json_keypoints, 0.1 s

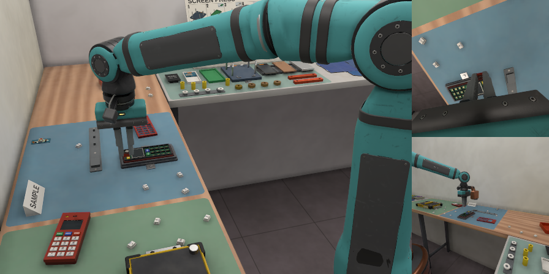R 600 -197 889, -1 0 -100, 93 37 0, 12. Camera 267 543 1372, 16 -86 -49, -98 -18 0
{"arm": {"points": [601.2, -197.0, 1009.3, 585.7, -202.7, 889.4, 615.3, -190.8, 889.2]}}

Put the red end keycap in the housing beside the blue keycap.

{"arm": {"points": [599.0, -210.4, 1009.5, 586.6, -218.1, 889.5, 610.7, -202.2, 889.5]}}
